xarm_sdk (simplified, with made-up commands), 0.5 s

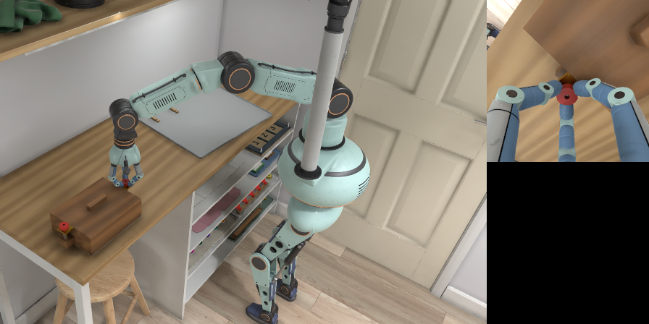R 395 561 95, 0 0 -100, 95 31 0, 17, tips 0 -16 145, 13 8 145, -17 8 146. Base. Camera -452 1408 1115, 37 -71 -60, -83 -54 13
arm.set_servo_cartesian([395.2, 561.0, 94.7, 179.9, 0.1, 108.1])
arm.set_gripper_position(105)
arm.move_thumb(0.0, -16.5, 145.0)
arm.move_index(12.8, 8.2, 144.9)
arm.move_middle(-16.9, 7.7, 146.1)
base.move(0.0, 0.0, 0.0)

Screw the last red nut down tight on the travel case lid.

arm.set_servo_cartesian([395.6, 559.6, 95.7, 179.8, 0.1, 81.9])
arm.set_gripper_position(92)
arm.move_thumb(0.0, 7.4, 130.8)
arm.move_index(-19.1, -2.8, 121.5)
arm.move_middle(14.4, -15.0, 119.6)
base.move(0.1, -0.1, 0.0)
